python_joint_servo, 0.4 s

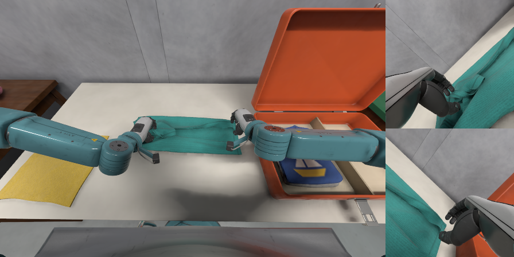R joints 75 52 -91 137 8 -85 90, 484 -170 72, 31 0 -95, 95 0 31, 30, tips 15 24 124, 22 70 125, 4 69 126. L joints 98 46 -125 138 1 -84 112, 469 166 51, 36 -1 -93, -93 4 -36, 28, tips 15 -26 124, 21 -68 125, 4 -68 125. Torso joints 227. Base. Head 0 54. Camera 175 0 491, 58 0 -81, 0 -100 0
right.servo_j([1.316, 0.903, -1.591, 2.386, 0.142, -1.482, 1.574])
right.gripper.move(0.030)
right.move_thumb(0.015, 0.024, 0.124)
right.move_index(0.022, 0.070, 0.125)
right.move_middle(0.004, 0.069, 0.126)
left.servo_j([1.711, 0.794, -2.188, 2.402, 0.011, -1.468, 1.960])
left.gripper.move(0.028)
left.move_thumb(0.015, -0.026, 0.124)
left.move_index(0.021, -0.068, 0.125)
left.move_middle(0.004, -0.068, 0.125)
torso.move(0.227)
base.move(0.000, 0.000, 0.000)
head.move(0.001, 0.951)

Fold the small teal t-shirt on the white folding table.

right.move_index(0.021, 0.070, 0.125)
right.move_middle(0.004, 0.070, 0.125)
left.servo_j([1.861, 0.852, -2.140, 2.416, 0.273, -1.277, 1.800])
left.gripper.move(0.034)
left.move_thumb(0.015, -0.022, 0.124)
left.move_index(0.021, -0.071, 0.125)
left.move_middle(0.004, -0.072, 0.125)
head.move(-0.001, 0.950)
